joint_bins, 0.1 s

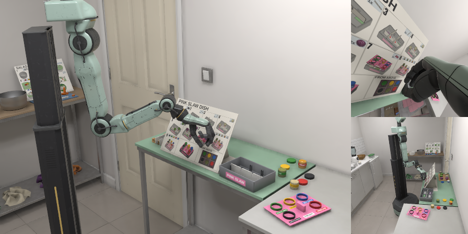R joints 17 1 115 1 -67 -15, 595 -140 141, 17 -19 -97, 98 -8 18, 13, tips 20 40 149, 31 72 150, 8 72 150, -13 49 80. Torso joints 771. Base. Camera 219 -1857 891, 13 93 -33, 99 -15 -4

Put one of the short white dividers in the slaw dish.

113 120 137 109 125 155 28 128 128 128 128 128 128 128 128 128 128 128 128 128 128 128 128
